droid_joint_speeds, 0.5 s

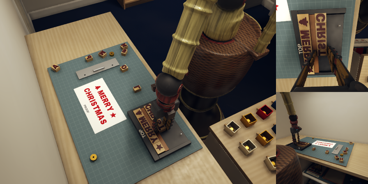R joints -26 19 38 94 0 29 -60, 506 227 51, 0 0 -100, -100 7 0, 40. Torso joints 245. Base. Camera 821 562 887, -31 -51 -80, -86 52 0

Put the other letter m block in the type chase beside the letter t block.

[0.08, -0.11, -0.02, 0.08, 0.00, 0.05, 0.28, 0.66, 0.000, 0.000, 0.000, 0.000]
